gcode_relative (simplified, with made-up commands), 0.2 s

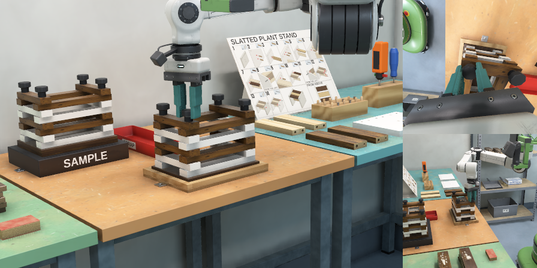R 710 109 974, 0 0 -100, 89 45 0, 28. Base. Camera -577 856 1280, 83 -50 -23, -52 -85 -3

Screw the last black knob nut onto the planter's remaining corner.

G91 G1 X0.0 Y0.0 Z0.0 A0.0 B0.0 C-23.6 S0.0
